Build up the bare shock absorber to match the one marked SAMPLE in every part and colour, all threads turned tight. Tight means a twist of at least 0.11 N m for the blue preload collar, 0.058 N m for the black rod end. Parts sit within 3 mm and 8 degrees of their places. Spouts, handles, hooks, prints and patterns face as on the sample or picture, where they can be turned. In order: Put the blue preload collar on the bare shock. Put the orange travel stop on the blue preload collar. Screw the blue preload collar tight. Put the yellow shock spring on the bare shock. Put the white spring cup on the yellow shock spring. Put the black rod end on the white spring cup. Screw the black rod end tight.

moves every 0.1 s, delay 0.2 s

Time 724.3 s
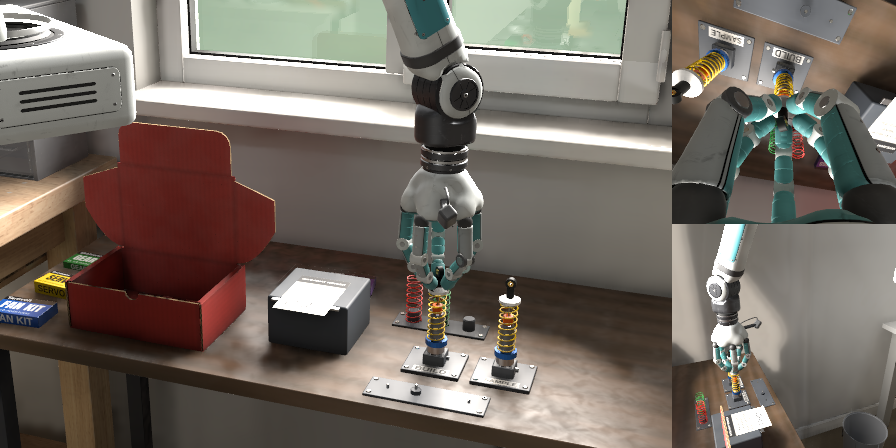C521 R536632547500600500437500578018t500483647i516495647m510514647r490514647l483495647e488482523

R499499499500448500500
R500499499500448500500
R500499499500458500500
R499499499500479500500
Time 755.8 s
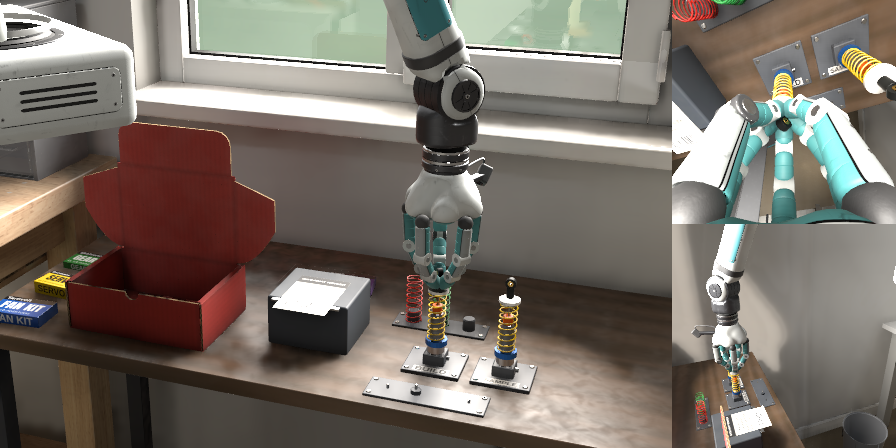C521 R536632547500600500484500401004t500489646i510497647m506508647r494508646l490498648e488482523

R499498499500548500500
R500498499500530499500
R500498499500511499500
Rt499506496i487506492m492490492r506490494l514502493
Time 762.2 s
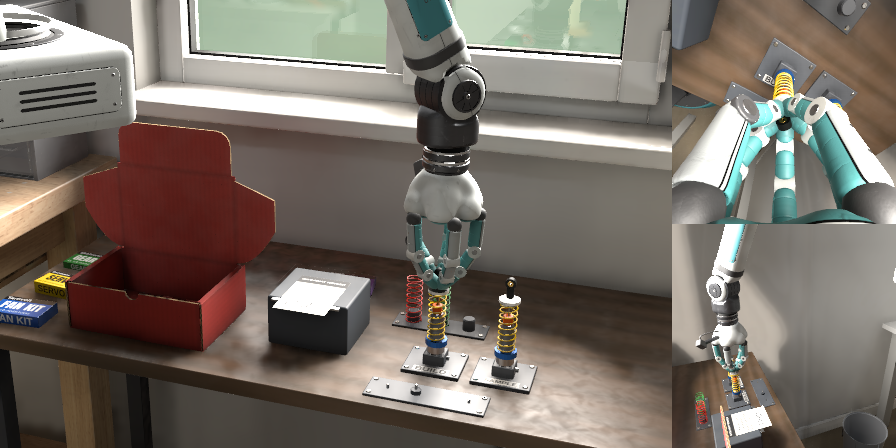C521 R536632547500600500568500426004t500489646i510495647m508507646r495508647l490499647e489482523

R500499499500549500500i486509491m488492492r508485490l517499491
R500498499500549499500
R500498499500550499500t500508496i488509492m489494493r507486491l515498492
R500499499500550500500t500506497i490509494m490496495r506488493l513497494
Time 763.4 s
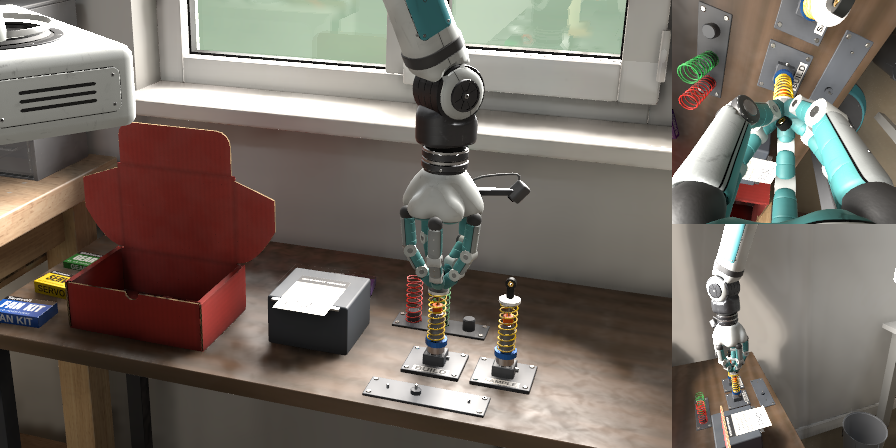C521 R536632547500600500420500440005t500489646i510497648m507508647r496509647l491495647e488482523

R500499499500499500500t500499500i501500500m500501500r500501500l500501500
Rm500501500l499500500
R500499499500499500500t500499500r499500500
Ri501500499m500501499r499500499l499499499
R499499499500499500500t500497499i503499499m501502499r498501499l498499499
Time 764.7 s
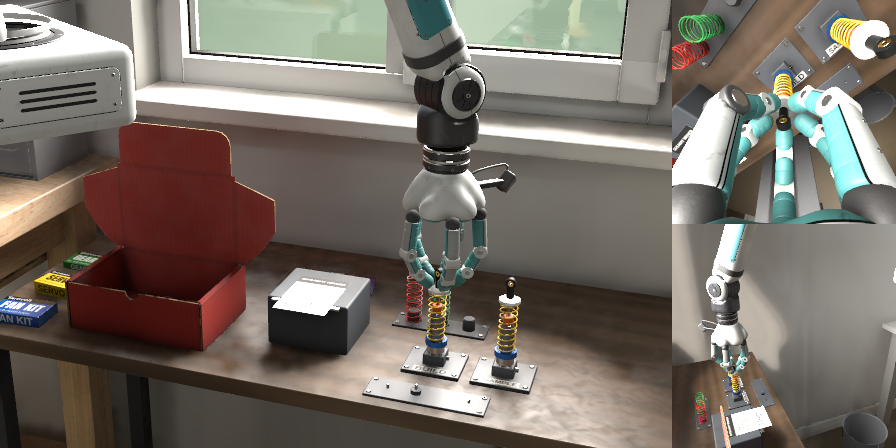C521 R536632547500600500463500407022t500481647i519494647m511515646r489516646l482494647e489482523

R500499499500448500500
R500499499500449500500
R499499499500449500500
R499498499500448500500
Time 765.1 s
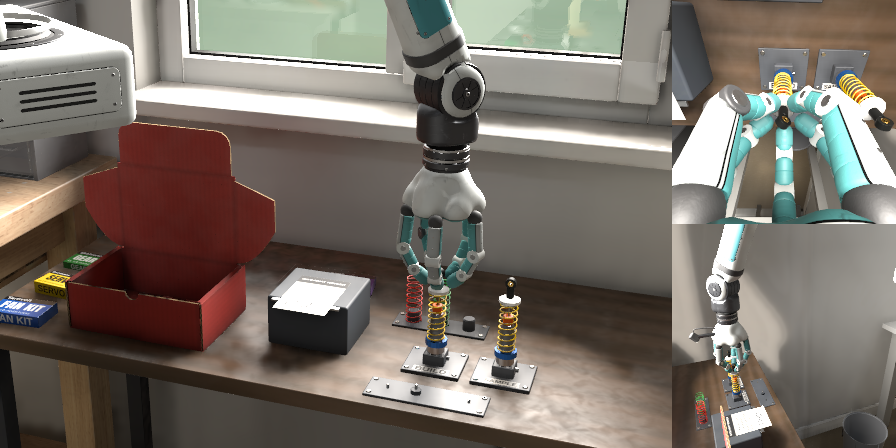C521 R536632547500600500540500408022t500481647i518494647m511515647r489516646l482494646e488482523

R499498499500448500500
R500498499500448500500
R500498499500448501500
R500498499500448501500
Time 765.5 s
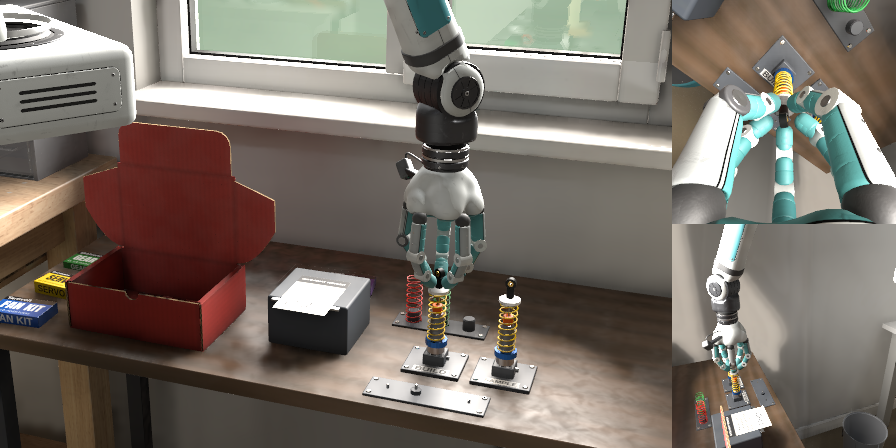C521 R536631547500600500593499463022t500481647i518494647m511515647r489516646l482494646e488481523

R499499499500448500500
R499499499500448500500
R500498500500448500500
R500498500500448500500
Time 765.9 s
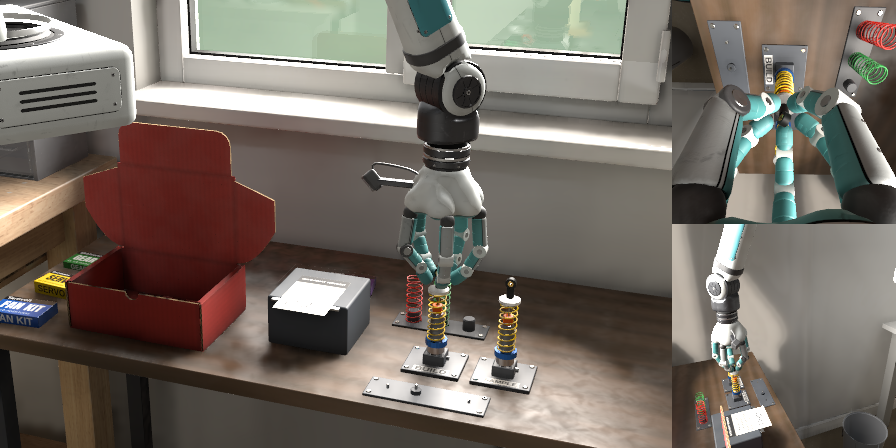C521 R536631547500600500592500540022t500481647i518494647m511515647r489516646l482494646e488481523

R499498499500448500500
R499499499500449500500
R500499499500449500500
R500498499500448500500
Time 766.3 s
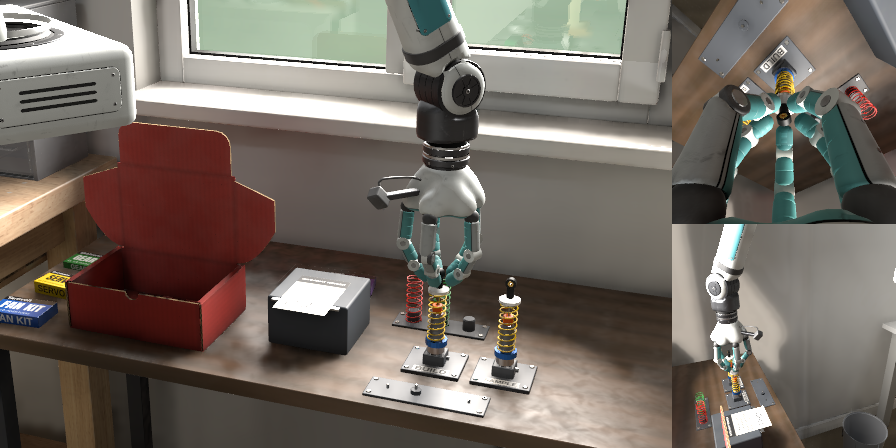C521 R536631547500600500536500593022t500481647i518494647m511515647r489516646l482494646e488481523

R500498499500448500500
R499498499500448500500
R499499499500448500500
R499498499500448500500
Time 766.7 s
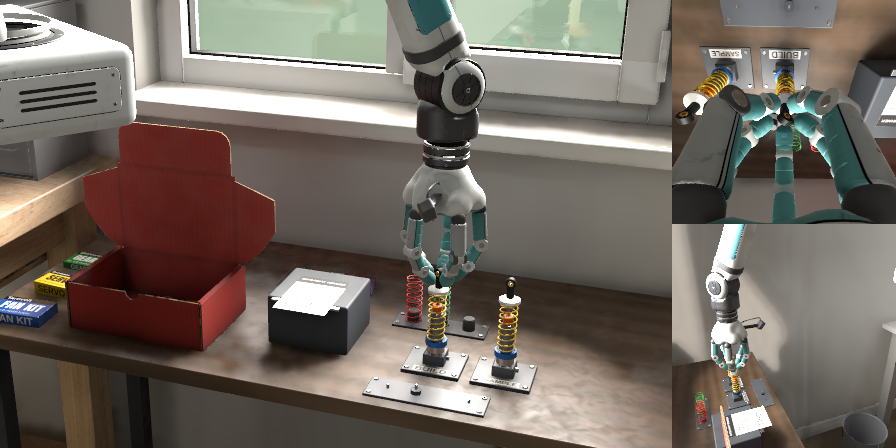C521 R536630547500600500460500592022t500481647i518494647m511515647r489516646l482494646e488481523

R500498499500448500500
R500498499500448500500
R500499499500448500500
R499499499500452500500
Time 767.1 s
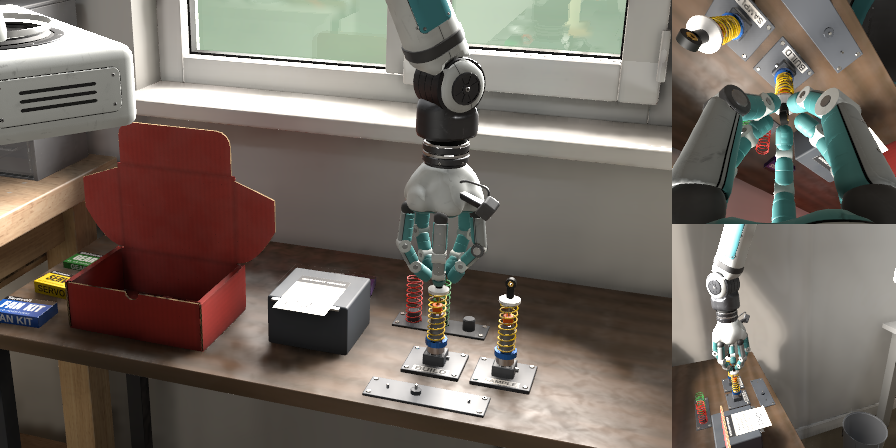C521 R536630547500600500404500527022t500481647i518494647m511515647r489516646l482494646e488480523

R499499499500470500500
hold
hold
hold
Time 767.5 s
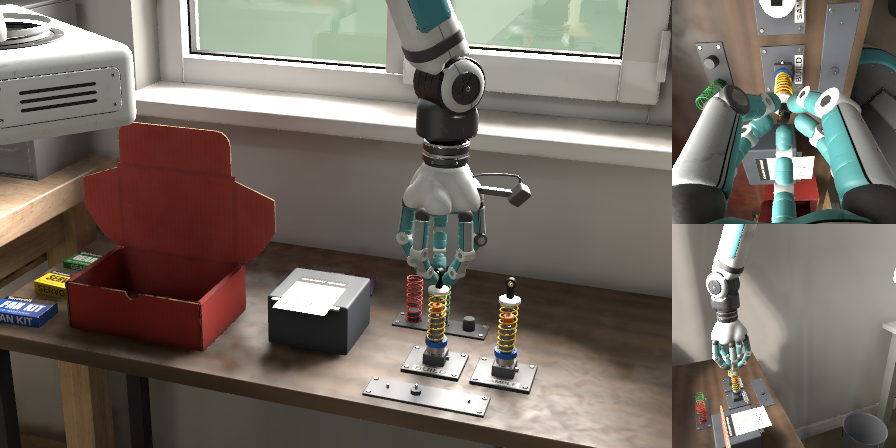C521 R536630547500600500404500473022t500481647i518494647m511515647r489516646l482494646e488480523

Rt500503500i496501499m498498500r501497500l503501500
Rt500505500i494502499m497496500r502496500l504501500
R500499500500501500500t500505500i495502500m497496500l505501500
Rt500505500i496501500m497496500r503496500l505501500
R499499499500501500500t500505500i495501500m497496500r503496500l505502500
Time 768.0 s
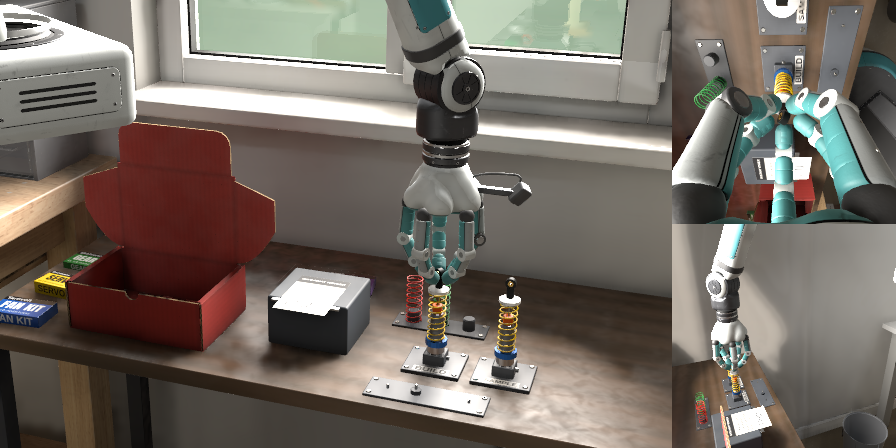C521 R536630547500600500404500472018t500484647i515495646m510514647r490514646l484495647e488480523

R499499499500505500500t500505500i500500499m497496500r500500499l505502500
R499499499501523500500t500505499i500500499m496495499r500501499l501500499
R499500499501542500500t500504499m497496500l500500499
R499500499500551500500t500505497i491503496m496494496r505493497l508502496
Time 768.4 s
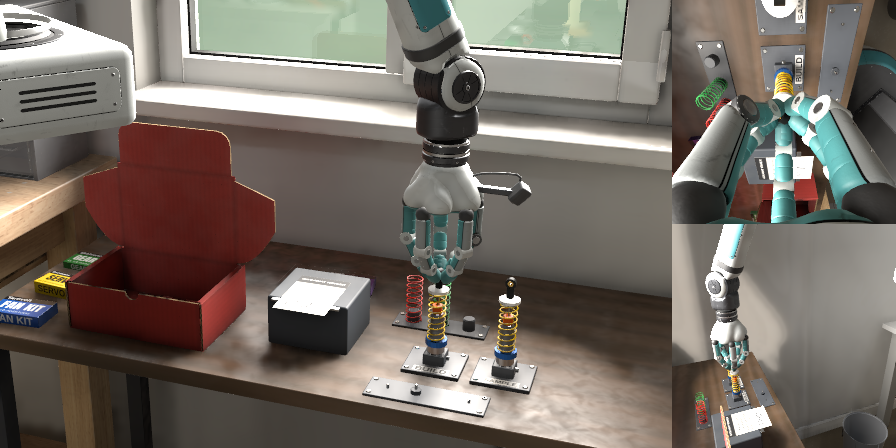C521 R536630547500600500403500476009t500489647i513496648m507509647r491512647l487496648e488480523

R499500499500552500500t500509494i484506492m492490491r509488493l514504492
R498500499500552500500t500513491i480508488m487485486r511485490l519506489
R498500499500553500500t500513492m486486487r509486491l516505490
R498499499500553500500i482509488m487487488r509487491
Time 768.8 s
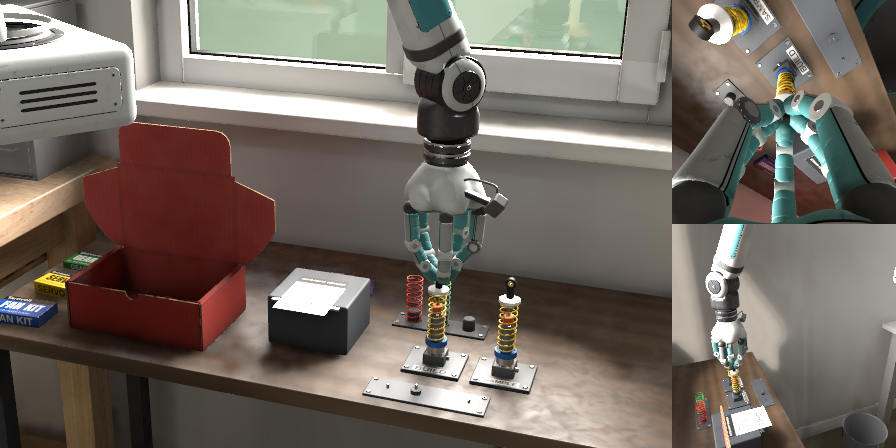C521 R536630547500600500410500544007t500489647i513494647m508508648r493511646l490497646e488480523

R498499499500553500500i483509489l514503491
R498499500500553500500
R498499500500553500500
R499499500501553500500
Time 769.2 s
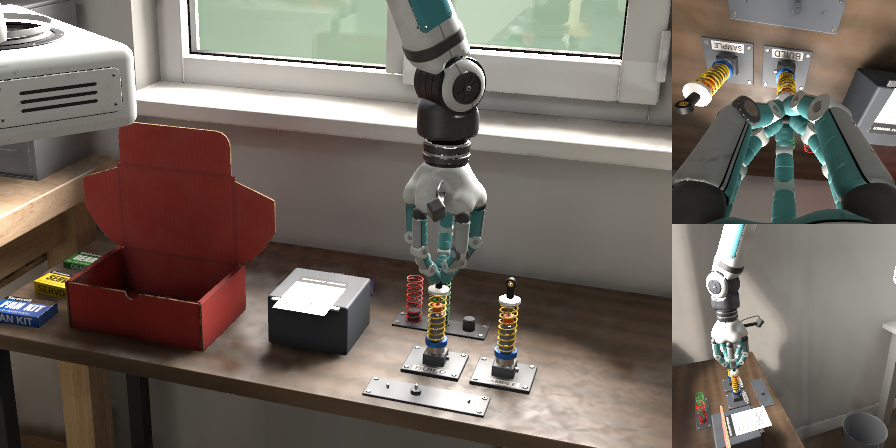C521 R536630547500600500469500595006t500490647i512494647m508508647r493510646l492498645e488480523

R499499501501553500500i483511489m486488488r507486491l515501491
R500499501500553500500i485512489m485489488r505483490
R500499501500553500500i486513490m484490489l515498491
R500499501500553500500i484508489m482491489r502481490
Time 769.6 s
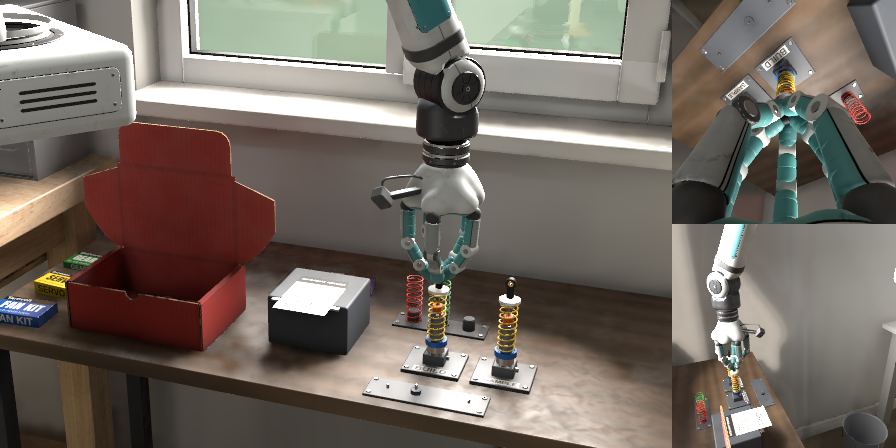C521 R536630547500600500555500584008t500489647i510494647m509506646r496513646l492500645e488480523

R500499500501553500500m482492490l516496491
R500499500501553499500t501513493i486509490m481493490
R500499500500553499500
R501499500500553500500t501513492m480494489r501480490l517495490
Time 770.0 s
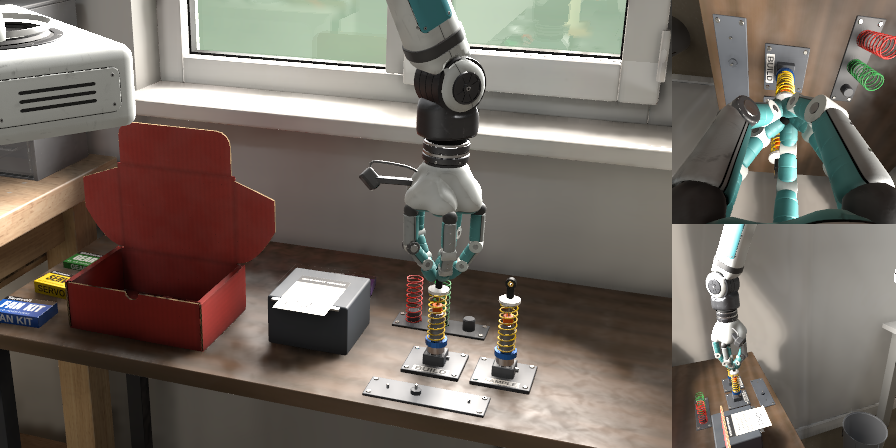C521 R536630547500600500596500529008t500489647i508493646m510505646r497513646l492500645e488480523

R501499500500553500500t501514492m479495489r500480490l517494490
R501499500500553499500t501514492m477496489r507485491l517492491
R501499500500554499500t501514492i488510491l518492490
R501499499501551499500t501514492l518491490
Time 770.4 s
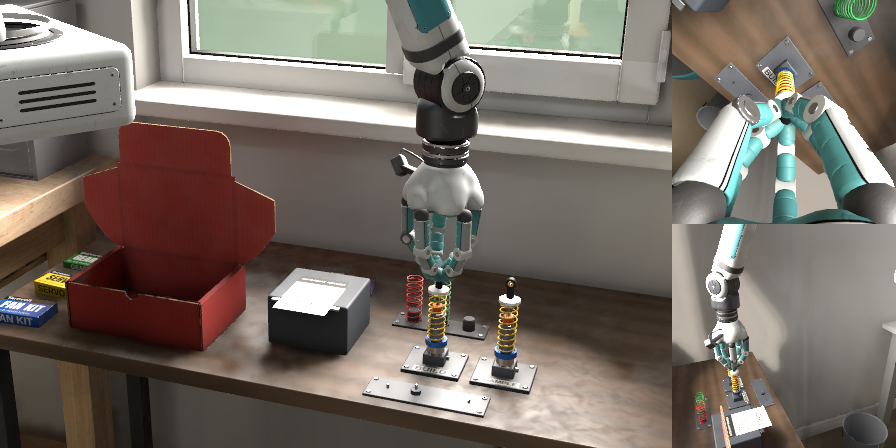C521 R535630547499600500588500453008t500489647i507493645m511504646r495511646l491501645e488481523

R501499499501533499500t501514492i487509490l519489490
R501499499500513500500t502514492
Ri487508491r505486491
hold
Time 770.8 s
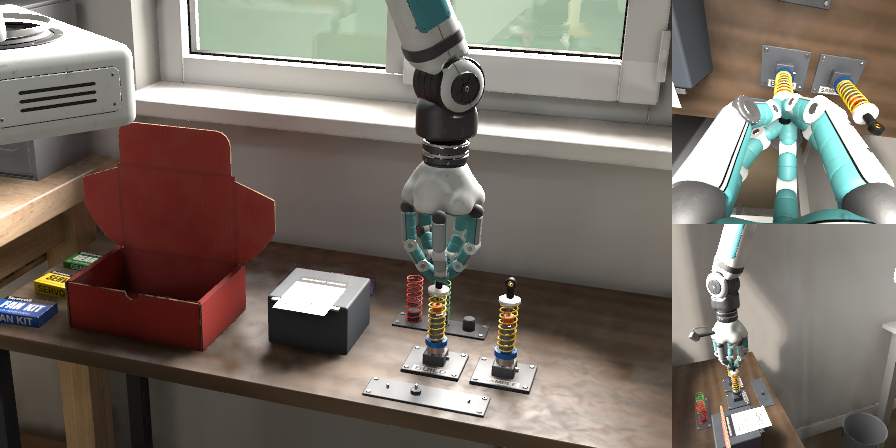C521 R536630547500600500539500408007t500488647i507494645m512505647r498511645l490502645e488480523

Rt500512494i489506493m484494492r504489493l517493492
Rt500505497i495502497m494498497r502496497l506498497
Rt500500499i500499500m500501500r499500500l500499500
Rt500499500m500501500r499500500l500499500
Ri500499500m500501500r499500500l500499500
Rt500500499i500499499l500498499
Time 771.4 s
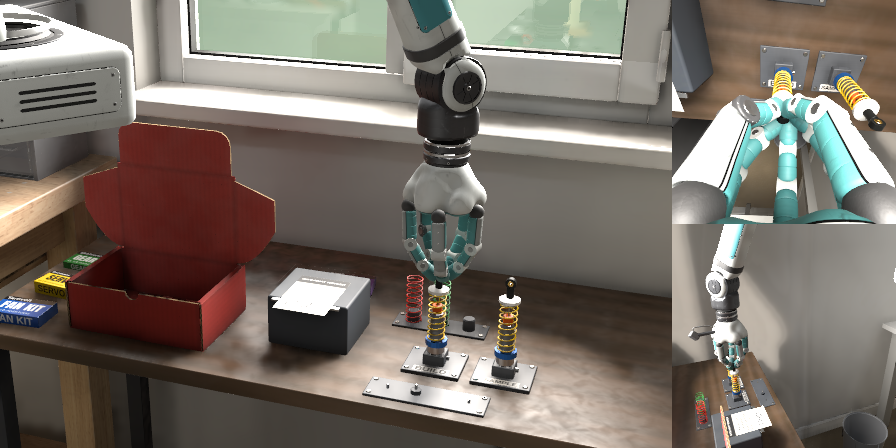C521 R536630547500600500537500407009t500487648i509495646m511506647r497512646l488503646e488480523

Rt500498499i501499499m501502499r498501499l498497499
Rt500495499i505499500m502507500r495503500l494494500
R499499499i506499501m502509500r493503501l493493501
Ri506500501m500507500l493492501
Rm499503500l498496501
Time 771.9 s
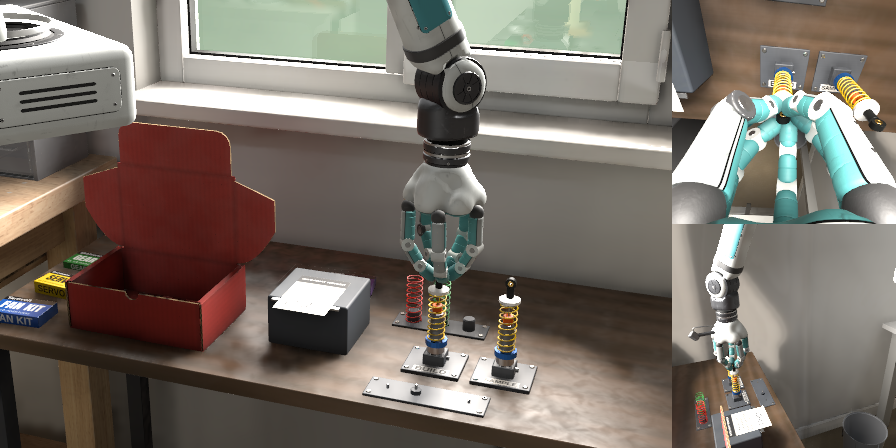C521 R536630547500600500537500407017t500482647i513493646m512510646r494514645l484500645e488480523

Rr498500500l501498500
Rl502500500
Rr499500500
R499499499500501500500
Rt500500499
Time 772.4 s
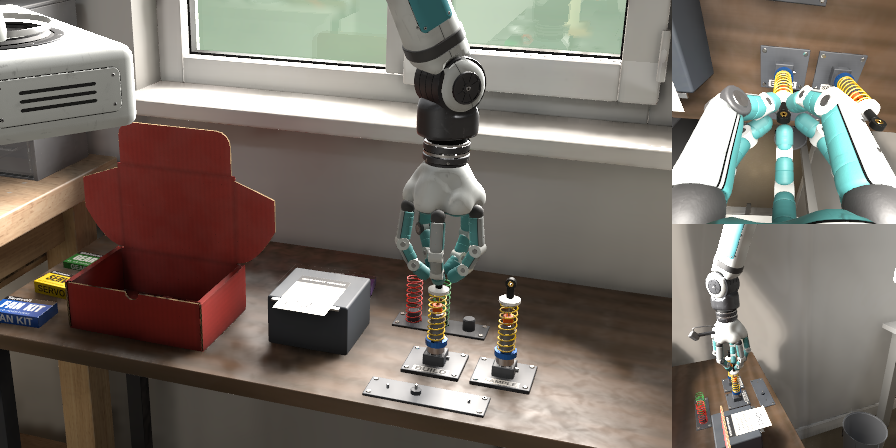C521 R536630547500600500537500407022t500481647i517494647m512515646r489515646l481494646e488480523

hold
hold
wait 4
R500492499t500496500i504499500m502504500r497503500l497499500
R499484499t500493500i508498500m504506500r495506500l493498500
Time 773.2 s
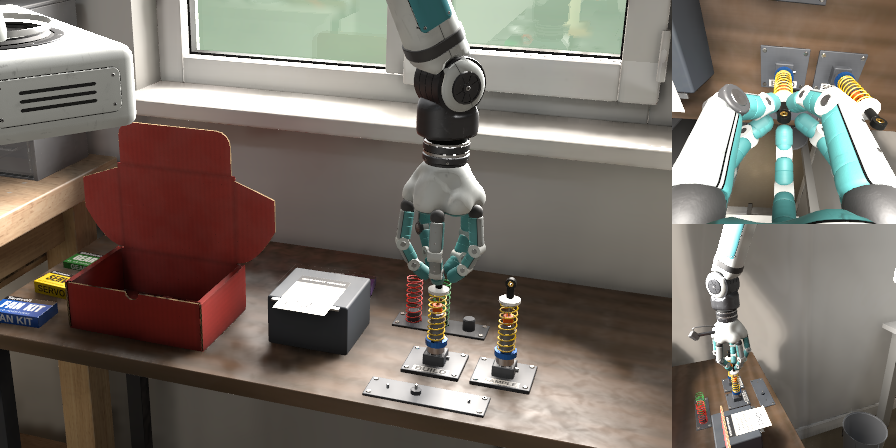C521 R536630547500600500536500407022t500481646i517494647m512515646r489515646l482494646e488480523

R497475496t500492500i508498500m504507500r495507500l492497500
R494470492
R488470483i503499500
R483474476
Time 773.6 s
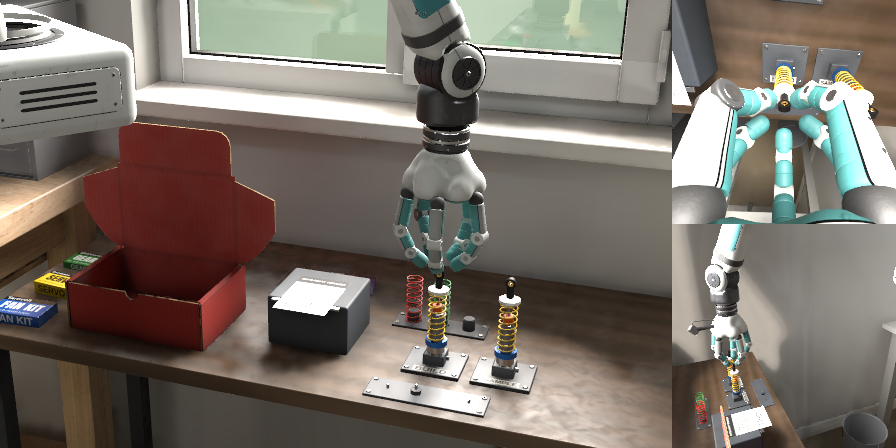C521 R535624547500600500536500407034t500474646i523492646m515520646r485520646l476493646e486475521

R484481477i501500500
R489488484
R494495492
R498498497
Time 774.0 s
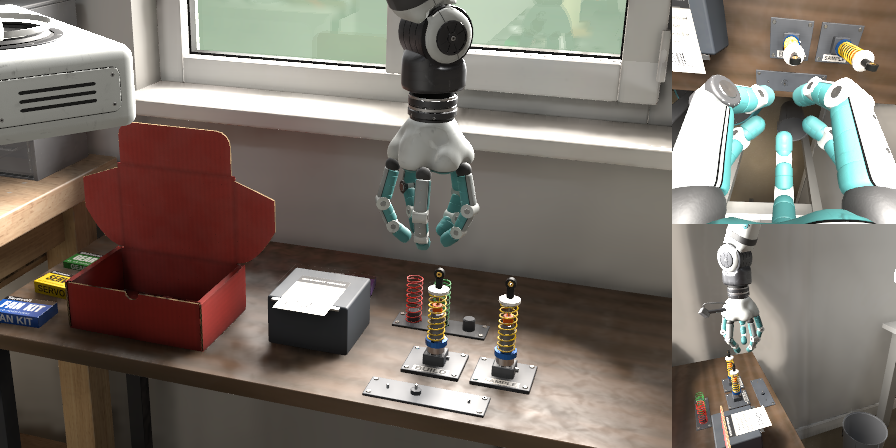C521 R530613539500600500536500407040t500472646i526491647m516522646r483523646l473491646e480464516

hold
hold
hold
hold
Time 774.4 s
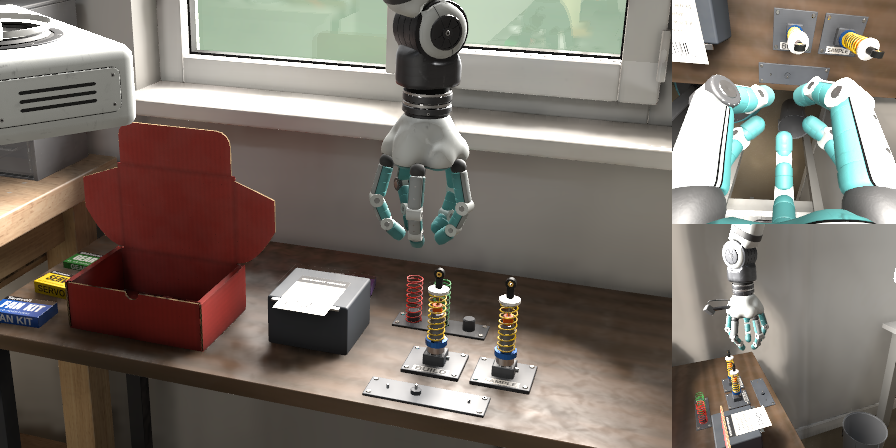C521 R528611537500600500536500407040t500472646i526491647m516522646r483523646l473491646e479462515

hold
hold
hold
hold
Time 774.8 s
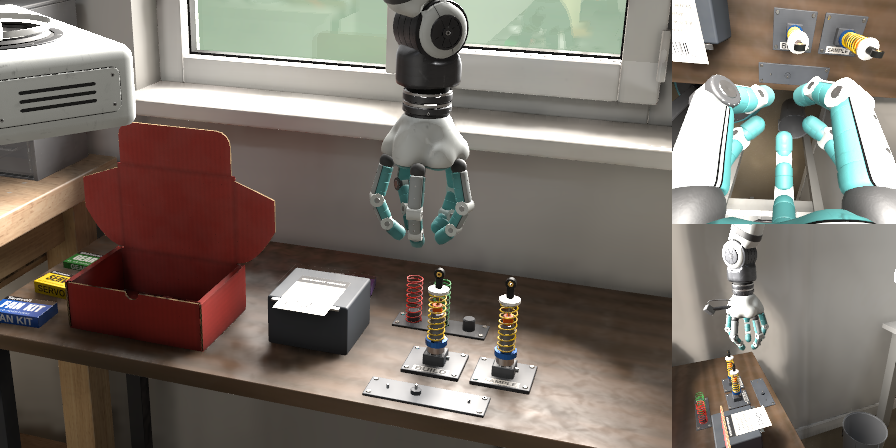C521 R528611537500600500536500407040t500472646i526491647m516522646r483523646l473491646e479462515

hold
hold
hold
hold
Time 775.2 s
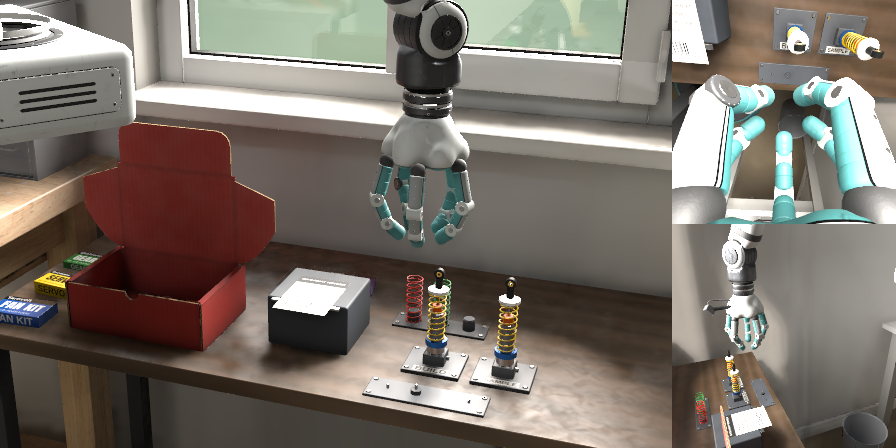C521 R528611537500600500536500407040t500472646i526491647m516522646r483523646l473491646e479462515

done
